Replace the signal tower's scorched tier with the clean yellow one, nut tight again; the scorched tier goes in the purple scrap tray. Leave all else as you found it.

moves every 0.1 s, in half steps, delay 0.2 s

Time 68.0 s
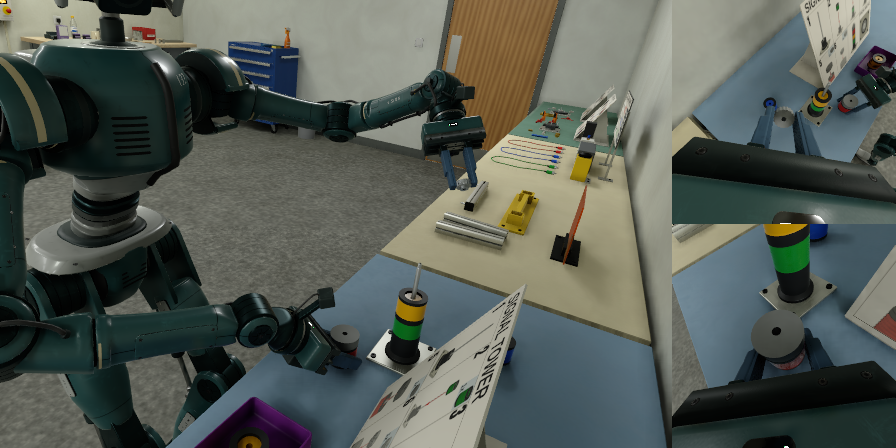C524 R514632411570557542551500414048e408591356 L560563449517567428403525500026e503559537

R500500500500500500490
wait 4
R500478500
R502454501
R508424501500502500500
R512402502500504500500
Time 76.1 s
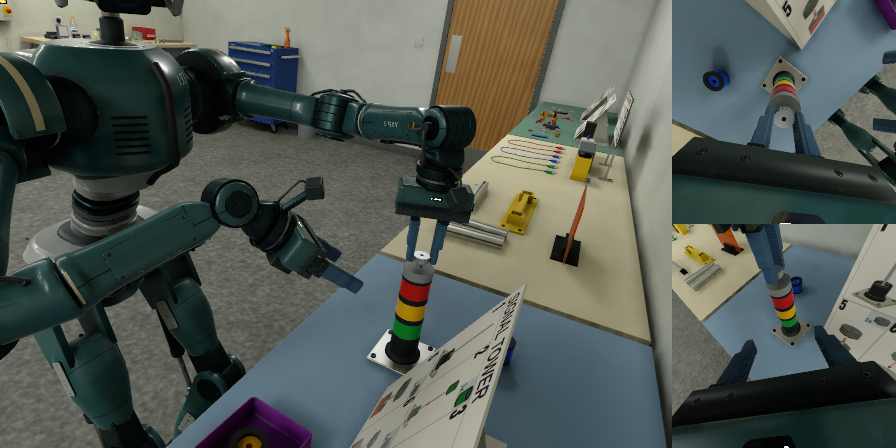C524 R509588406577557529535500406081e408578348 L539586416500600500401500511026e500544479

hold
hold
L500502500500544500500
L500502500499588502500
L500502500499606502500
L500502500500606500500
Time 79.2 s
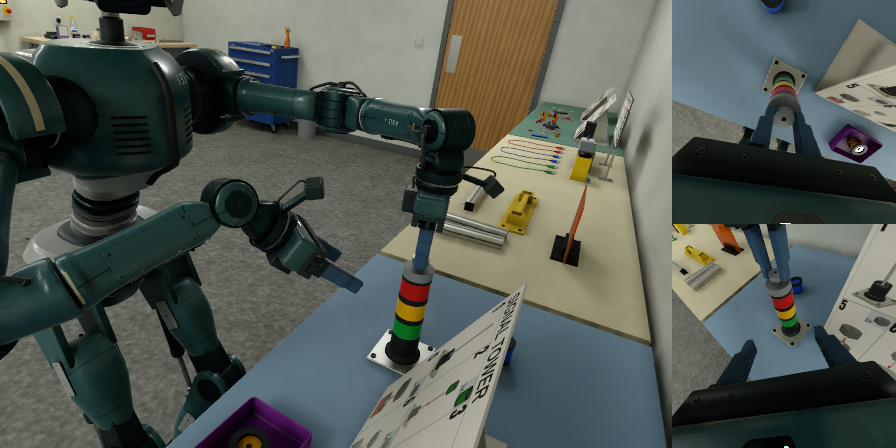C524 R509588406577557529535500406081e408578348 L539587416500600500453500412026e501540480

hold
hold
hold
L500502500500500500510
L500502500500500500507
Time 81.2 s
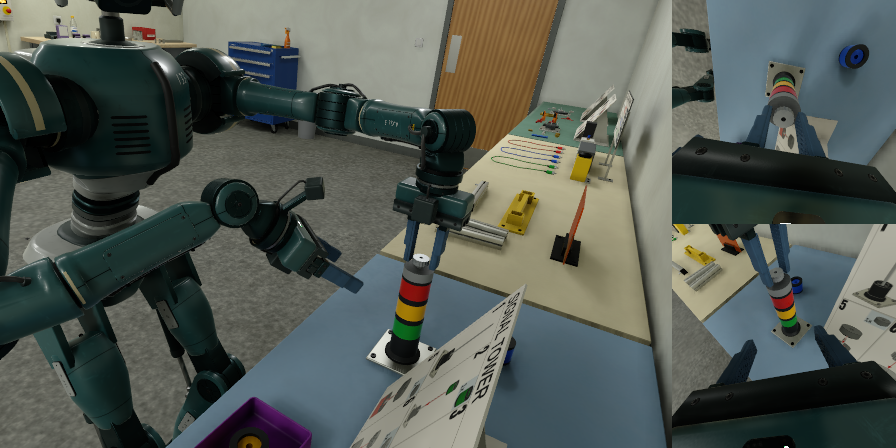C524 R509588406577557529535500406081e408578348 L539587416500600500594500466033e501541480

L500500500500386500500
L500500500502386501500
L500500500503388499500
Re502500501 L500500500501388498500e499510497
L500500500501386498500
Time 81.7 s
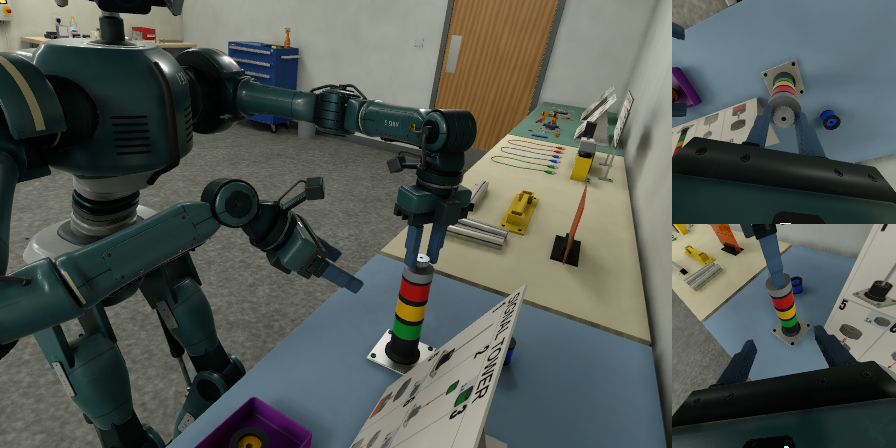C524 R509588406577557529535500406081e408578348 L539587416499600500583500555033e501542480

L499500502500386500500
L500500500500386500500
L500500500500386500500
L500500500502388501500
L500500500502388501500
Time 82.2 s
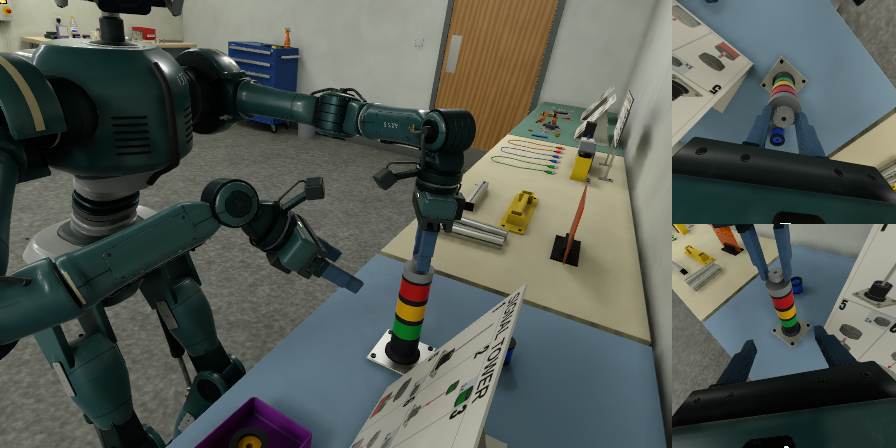C524 R509588406577557529535500406081e408578348 L539587416500600500494500600033e501543480

L500500500501386498500
L498500499501386498500
L500500500500388500500
L500500500500388500500
L500500500502386501500
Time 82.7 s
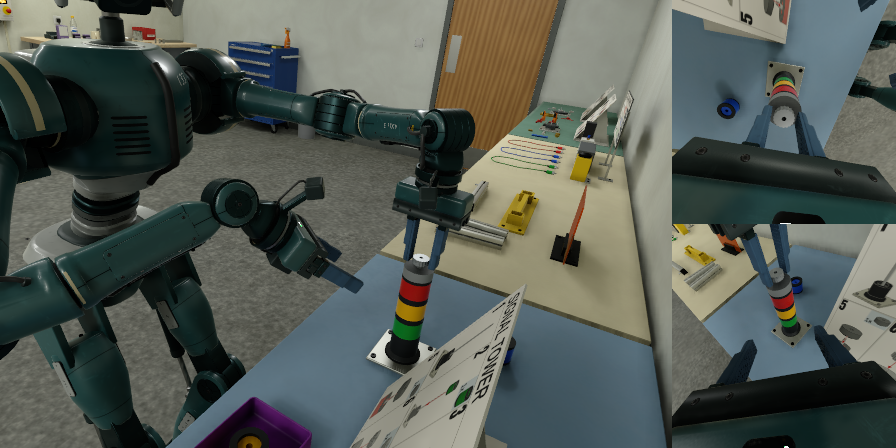C524 R509588406577557529535500406081e408578348 L539587416500600500411500546033e501544479

L500500500502410501500
L500500500500456500500
L500500500500488500500
hold
L498500499500500500486
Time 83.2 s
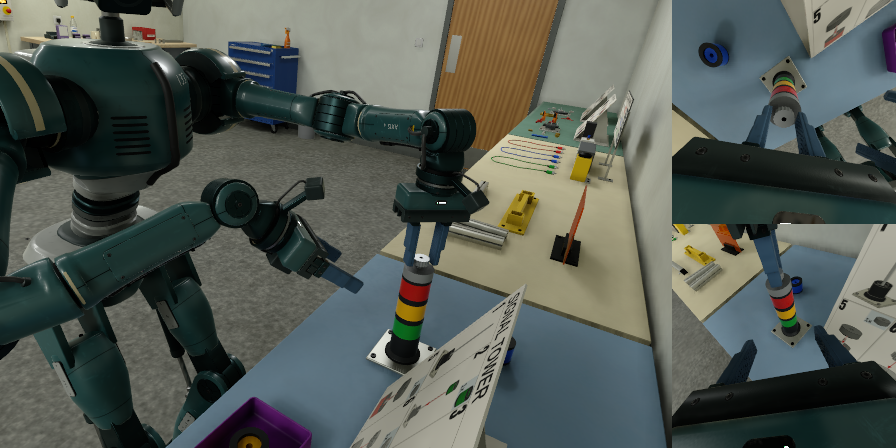C524 R509588406577557529535500406081e408578348 L539587416500600500403500476033e500544479

hold
hold
hold
L499500502500526500500
L499500502500570500500
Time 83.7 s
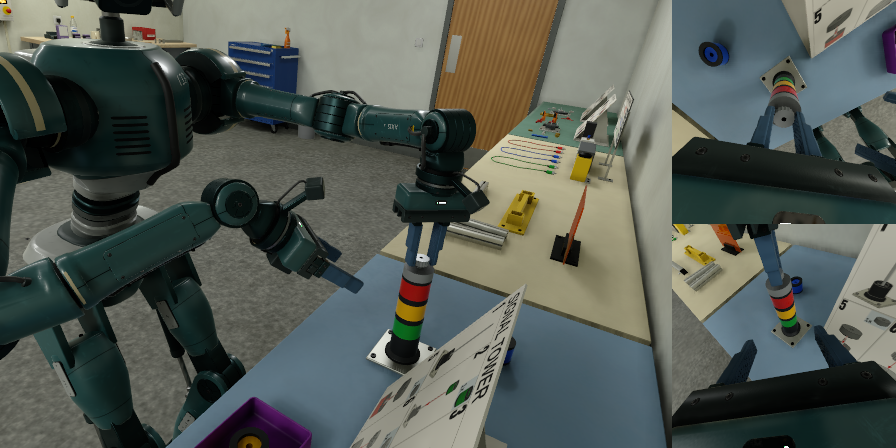C524 R509588406577557529535500406081e408578348 L539587416500600500403500476027e500544479

L500500500499602502490
L500500500499614502500
L500500500499614502500
L500500500499614502500
L500500500499614502500
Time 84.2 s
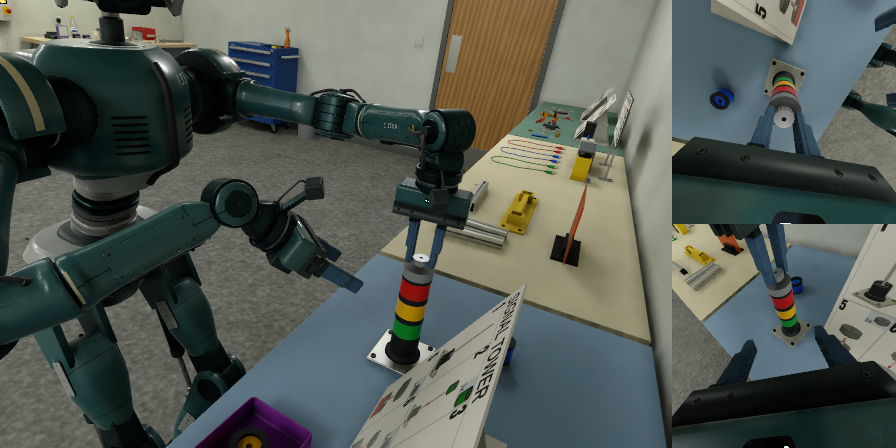C524 R509588406577557529535500406081e408578348 L539587416500600500418500557027e500543479

L500500500499612502500
L500500500499612502500
L500500500499614502500
L500500500499614502500
L500500500499614502500
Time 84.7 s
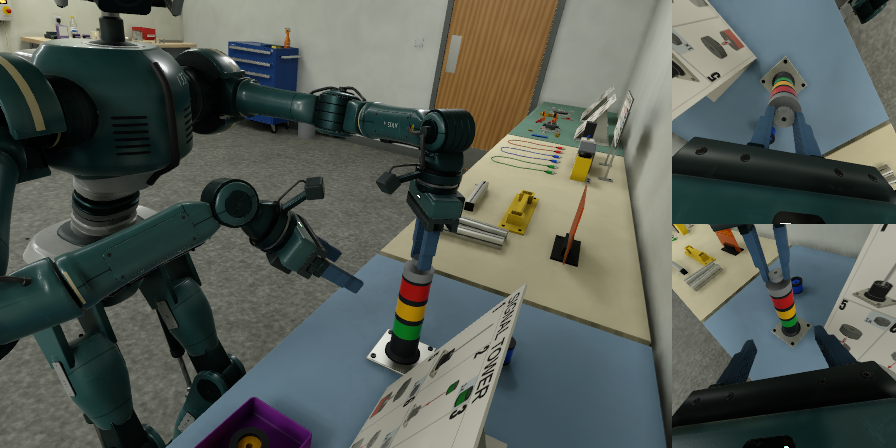C524 R509588406577557529535500406081e408578348 L539587416500600500507500600027e501543479

L500500500497614501500
L500500500497614501500
L500500500499614502500
L501500498499614502500
L501500498497614501500
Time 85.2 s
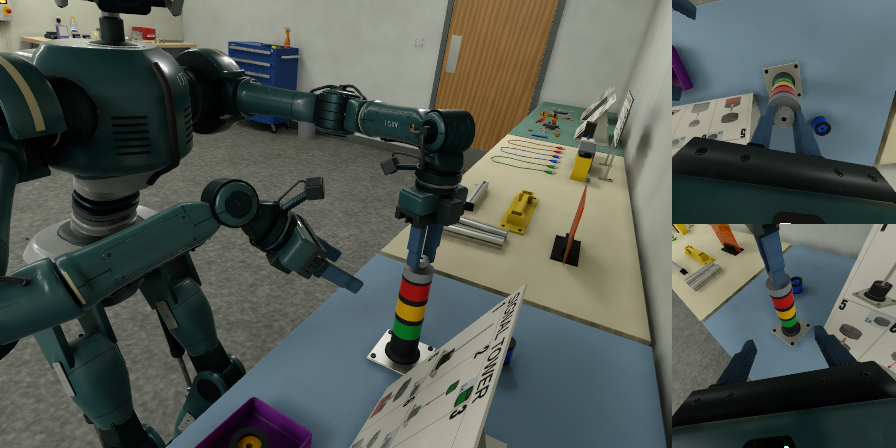C524 R509588406577557529535500406081e408578348 L539587416500600501585500553027e501542480

L501500498497614501500
L500500500499614502500
L500500500499614502500
L500500500499612502500
L500500500499612502500
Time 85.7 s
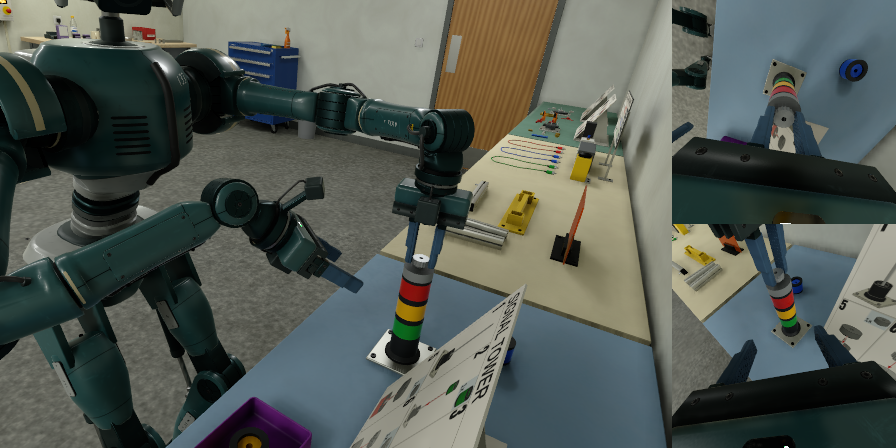C524 R509588406577557529535500406081e408578348 L539587416501600500588499453027e501541480

L500500500499614502500
L500500500501614503500
L500500500501614503500
L500500500500614500500
L500500500500614500500
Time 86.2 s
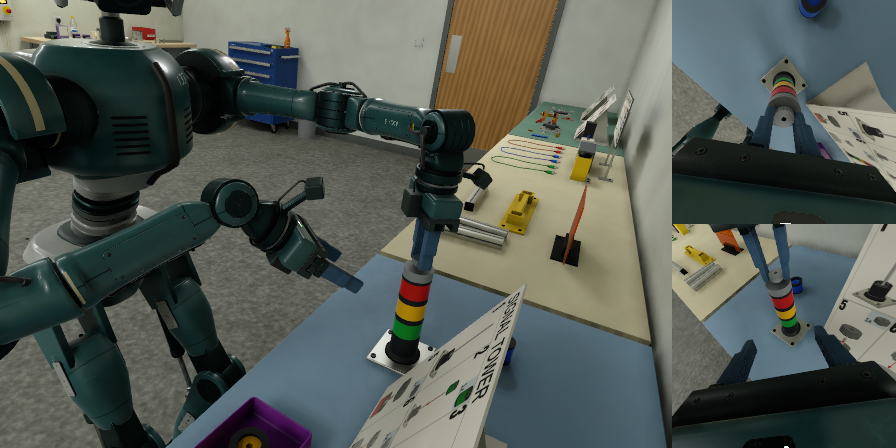C524 R509588406577557529535500406081e408578348 L539587416500600500505500400027e501541480

L500500500500614500500
L500500500500590500500
L500500500500546500500
hold
hold
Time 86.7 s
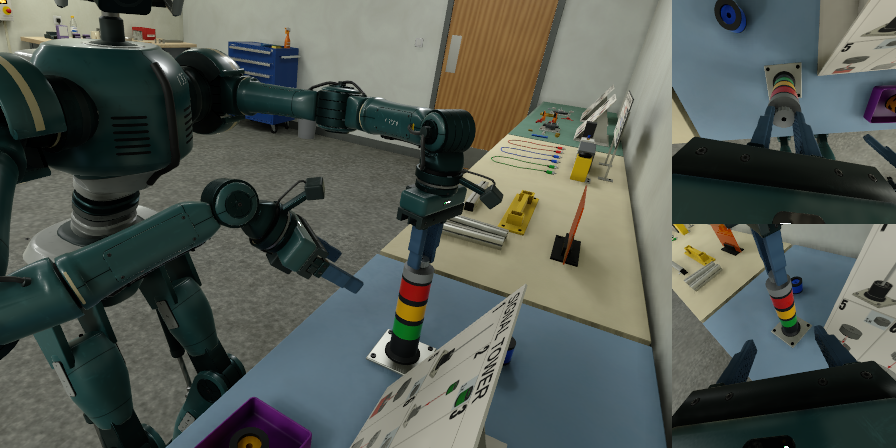C524 R509588406577557529535500406081e408578348 L539587416500600500423500436027e501540480

L500500500500500500510
L500500500500500500507
hold
hold
L500500500500492500500
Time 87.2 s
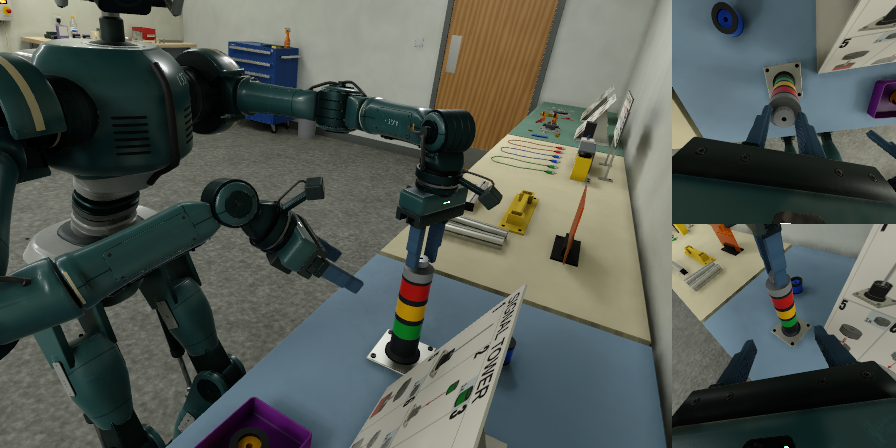C524 R509588406577557529535500406081e408578348 L539587416500600500423500437034e501540480

L500500500500452500500
L500500500500412500500
L500500500500392500500e501506498
L500500500500386500500
L500500500500386500500
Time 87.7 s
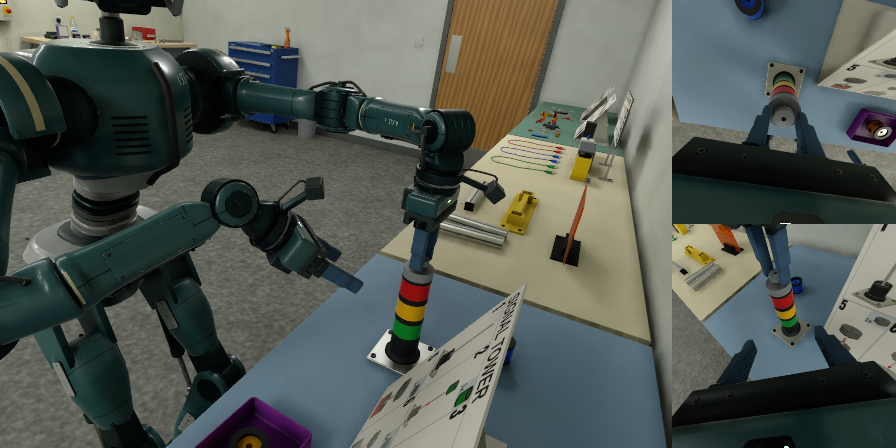C524 R509588406577557529535500406081e408578348 L539587416500600500466500406034e501541480

L499500502502386501500
L500500500500386500500
L500500500501386498500
L500500500501386498500
L500500500500386500500
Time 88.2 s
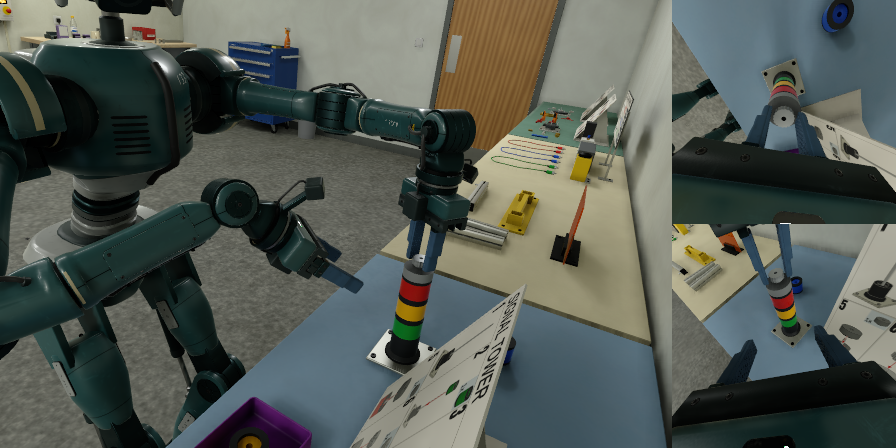C524 R509588406577557529535500406081e408578348 L539587416500600500556500417034e501541480

L500500500500386500500
L500500500500388500500
L498500499500386500500
L500500500500386500500e501508498
L500500500500386500500
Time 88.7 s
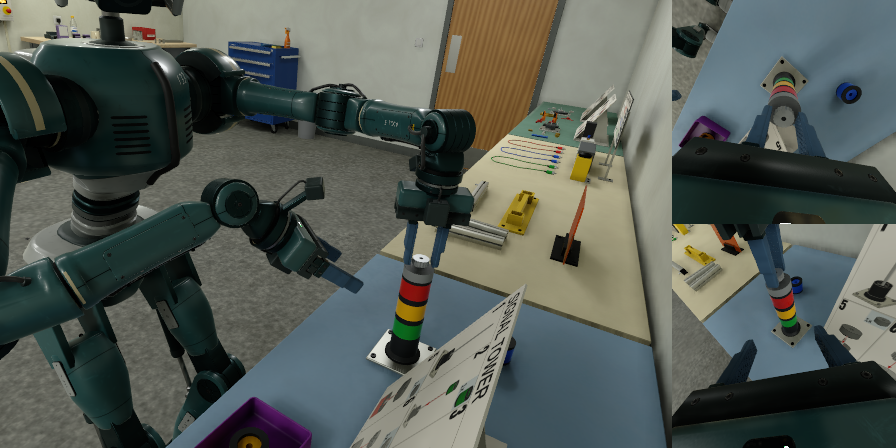C524 R509588406577557529535500406081e408578348 L539587416500600500600500506034e501541480

L500502500502388501500
L500500500503386499500
L500500500501386498500
L500500500501386498500
L502500501500386500500
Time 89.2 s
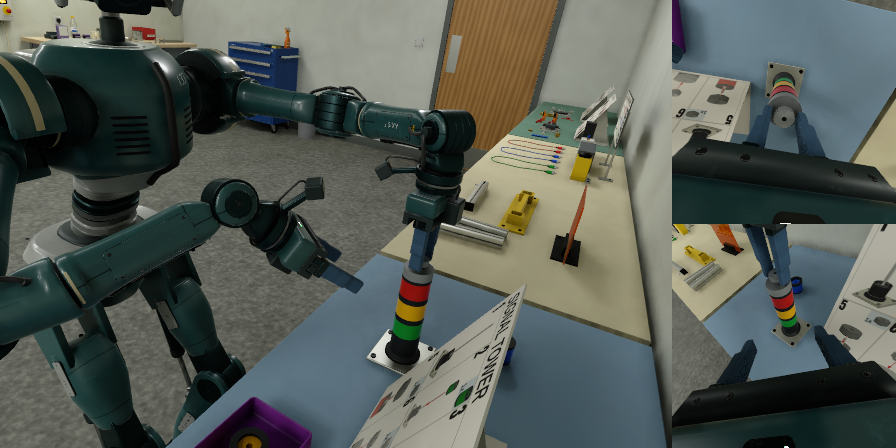C524 R509588406577557529535500406081e408578348 L539587416500600500545500589034e500543479

L500500500500386500500
L499500502500388500500
L499500502502386501500
L500500500502386501500
L499500497500386500500
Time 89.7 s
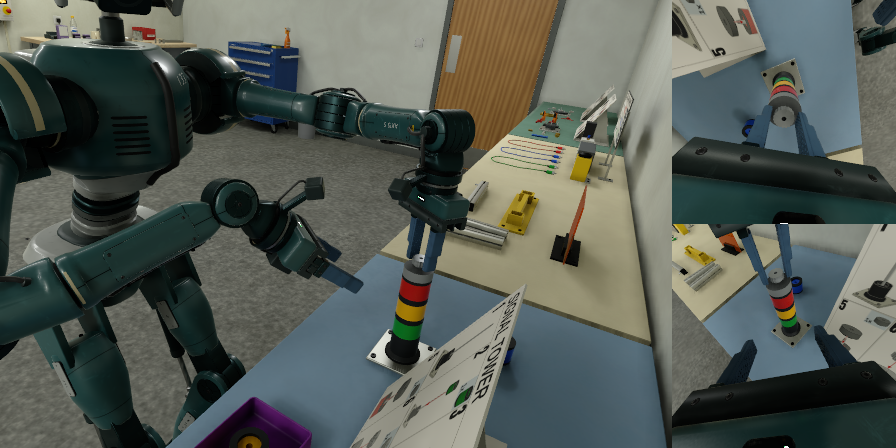C524 R509588406577557529535500406081e408578348 L539587416500600500446500584034e501543480

L500500500501386498500
L500500500501388498500
Re500500500 L500500500500396500500e497510495
L500502500500432500500
hold
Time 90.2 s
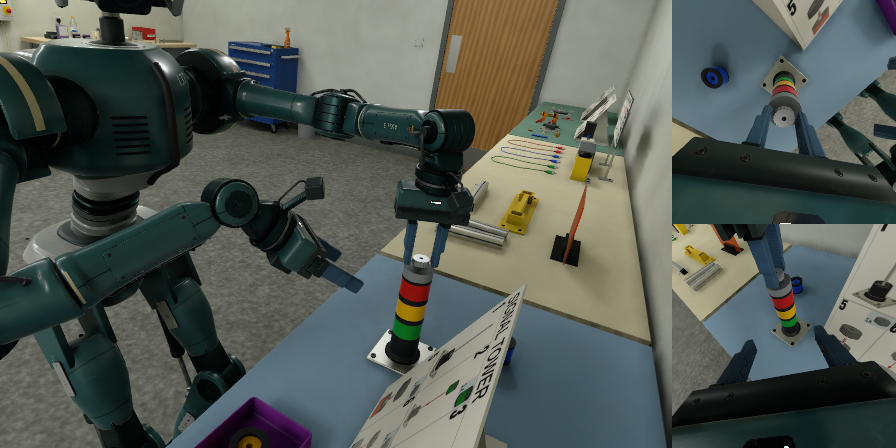C524 R509588406577557529535500406081e408578348 L539587416500600500400500496034e501544480

L500500500500496500500
L500498500500500500486
hold
hold
hold
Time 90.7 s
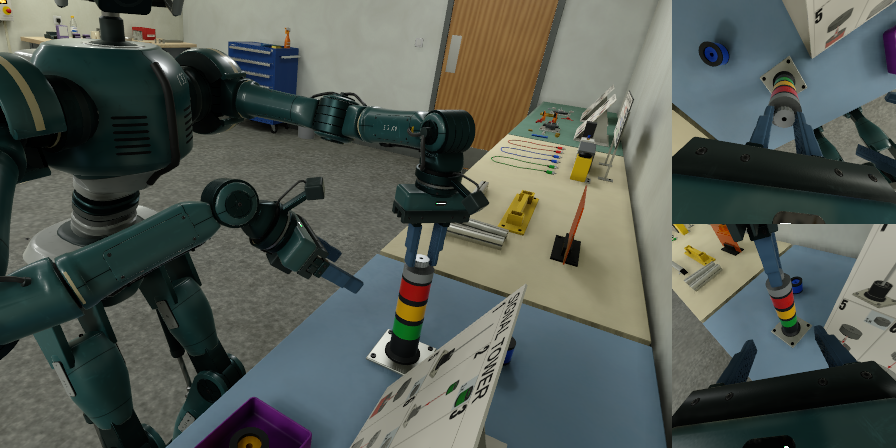C524 R509588406577557529535500406081e408578348 L539587416500600500403500476027e500545479

L500500500500508500500
L500500500500546500500
L500500500499588502490
L500500500499610502500
L500500500499614502500
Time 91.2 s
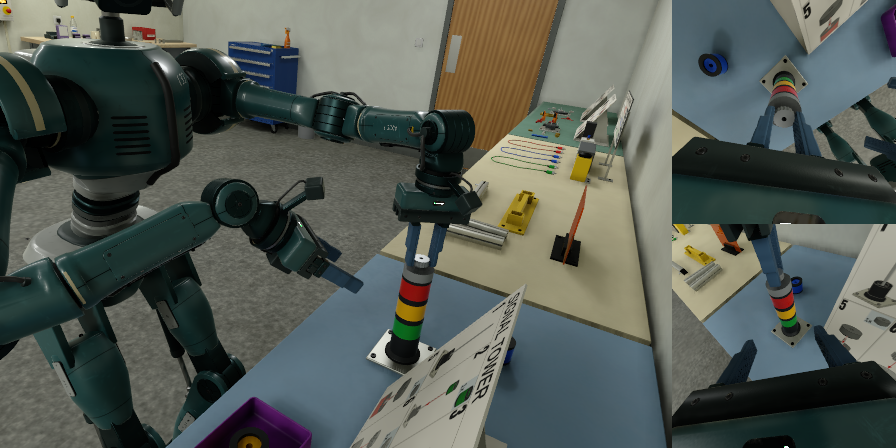C524 R509588406577557529535500406081e408578348 L539587416500600500400500498027e500545479

L500500500499614502500
L500500500499614502500
L500500500499612502500
L500500500499612502500
L500500500499614502500
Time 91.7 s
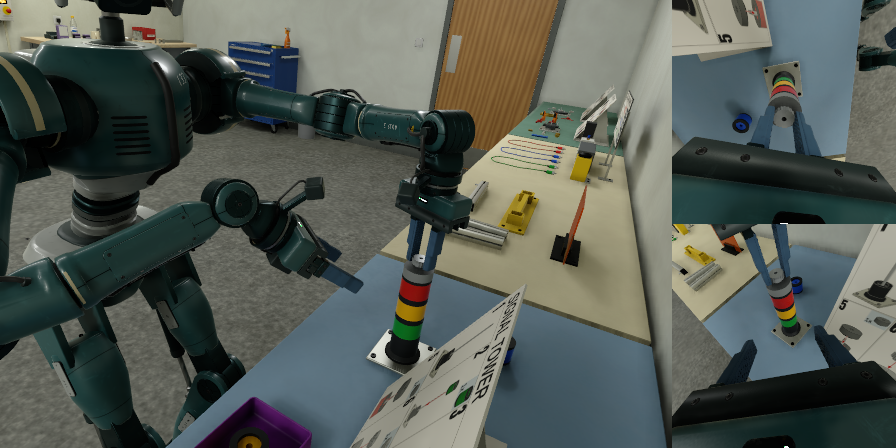C524 R509588406577557529535500406081e408578348 L539587416500600500448500585027e501544479

L500498500500614500500
L500498500500614500500
L500498500499614502500
L500498500499614502500
L500498500497614501500
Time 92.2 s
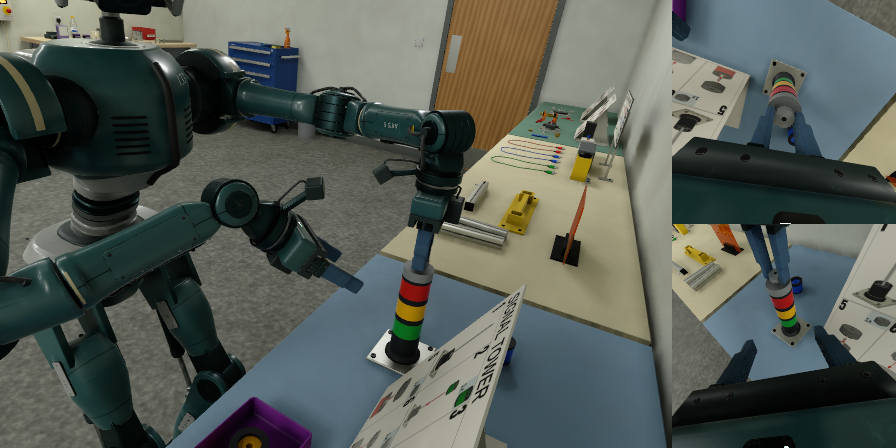C524 R509588406577557529535500406081e408578348 L539587416500600500547500588027e501543480

L500498500497614501500
L500498500497614501500
L500498500499614502500
L500498500499614502500
L500498500499612502500
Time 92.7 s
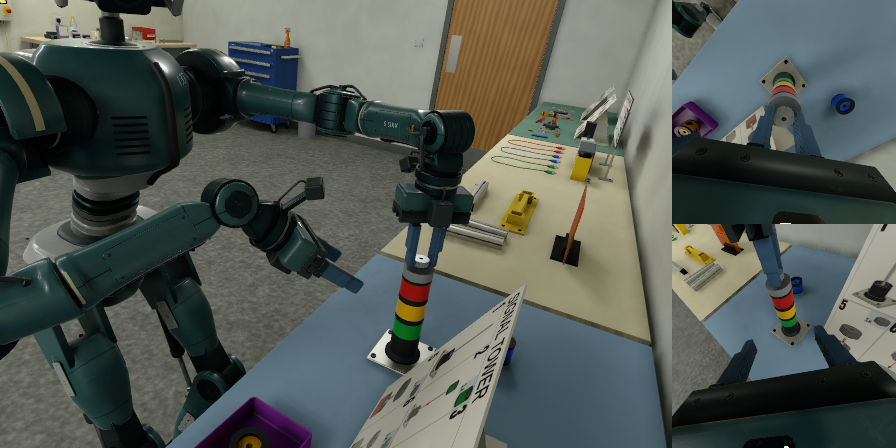C524 R509588406577557529535500406081e408578348 L539587416500600500600500504027e501542480

L500498500499612502500
L500498500499614502500
L500498500499614502500
L500498500499614502500
L500498500499614502500
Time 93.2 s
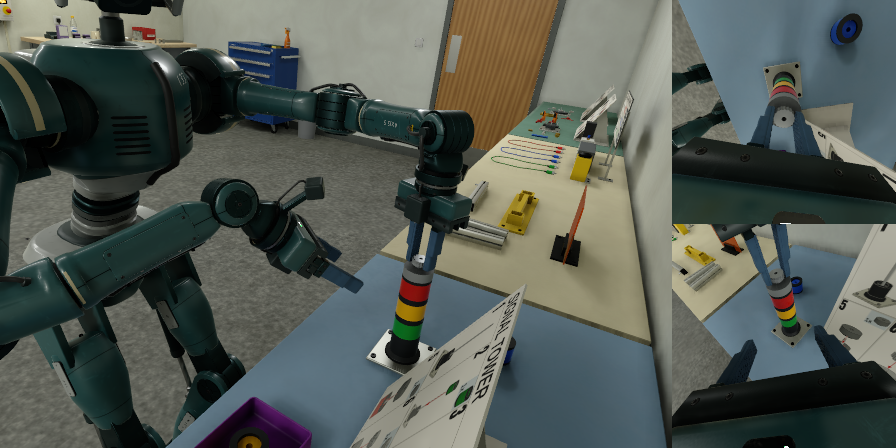C524 R509588406577557529535500406081e408578348 L539587416500600500554500416027e501541480

L500498500500614500500
L500498500500614500500
L500498500500614500500
L500498500500606500500
L500498500500568500500
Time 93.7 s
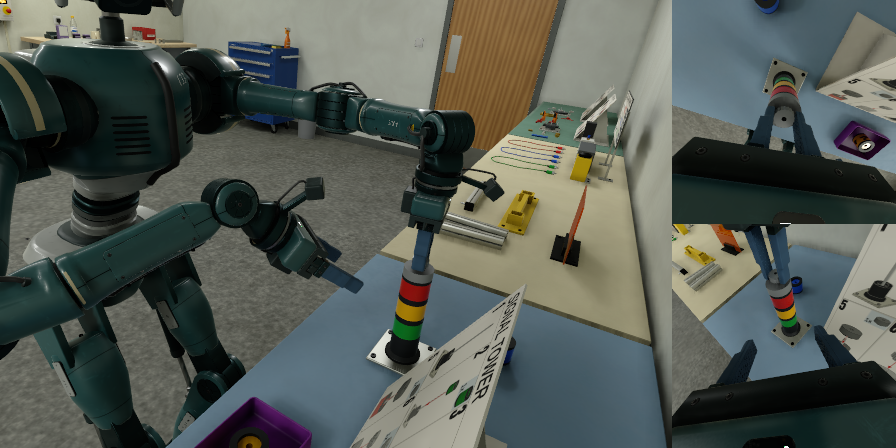C524 R509588406577557529535500406081e408578348 L539587416500600500455500411027e501541480

L500498500500526500500
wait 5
L500496500
hold
hold
L500496500500500500510
L500496500500500500507
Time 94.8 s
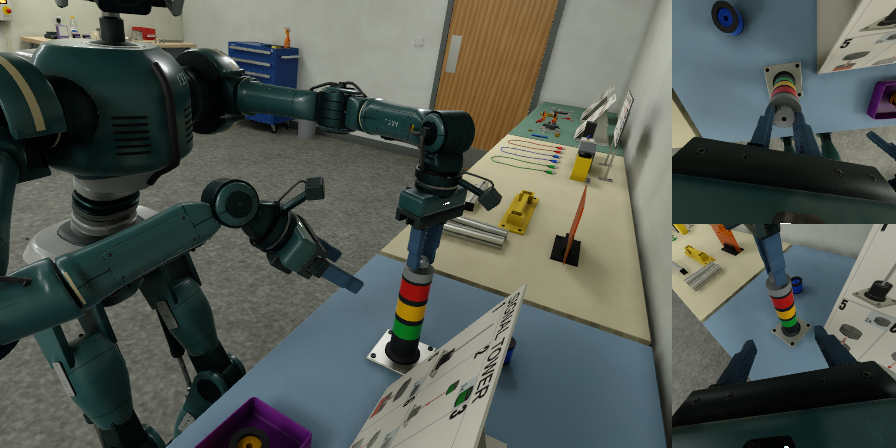C524 R509588406577557529535500406081e408578348 L539588416500600500423500436027e501541480

hold
L500502500
L500502500500476500500
L500502500500432500500
L500500500500398500500
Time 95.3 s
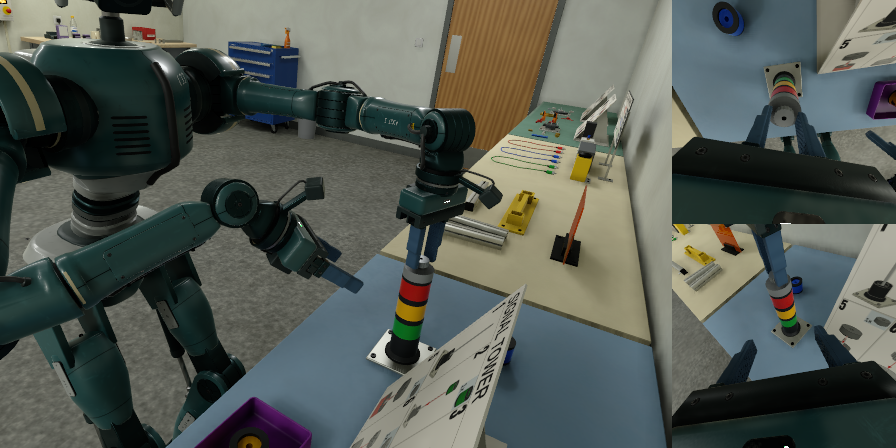C524 R509588406577557529535500406081e408578348 L539587416500600500424500435034e501540480

L500500500500388500500
L500500500500386500500
L500500500500386500500e500508500
L500500500500386500500
L500500500502386501500
